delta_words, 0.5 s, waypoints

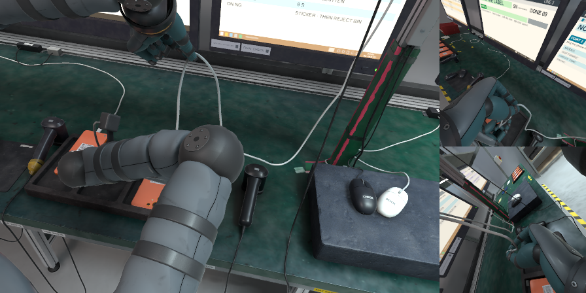R -43 426 495, 33 16 93, 88 29 -36, 0, tips 15 40 124, 16 56 125, 6 44 64, -10 41 57, -21 41 52. L -39 232 493, 53 75 39, 71 -13 -69, 0, tips 15 -38 125, 16 -53 126, 7 -45 63, -10 -43 56, -22 -42 51. Camera 1409, 5 66 75, 100 -8 0

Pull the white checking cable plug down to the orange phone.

R right 0t501509497i502491497m500501499r499501499l500500500 L right 39 down 40 near 34 tipaway 3 cw 11 tipright 3t501485495i503516495m500500500r500500500l500500500
